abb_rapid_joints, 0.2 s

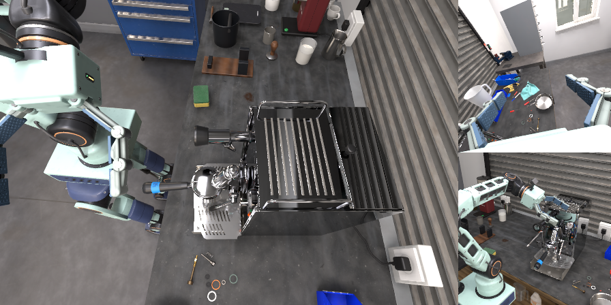R joints -8 -35 -5 124 -69 84 -91, 253 -260 499, 18 -90 -40, -98 -17 -5, 138. Torso joints 381. Camera 462 -313 779, -1 45 -89, 100 8 3
MoveAbsJ [-7.9,-34.7,-5.2,123.9,-69.4,83.5,-90.8], vmax, fine, tool0;
g_MoveTo 138.0;
Set_torso [380.9];

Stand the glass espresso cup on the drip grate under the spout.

MoveAbsJ [-13.8,-34.9,-8.0,123.8,-71.2,86.8,-89.5], vmax, fine, tool0;
g_MoveTo 98.0;
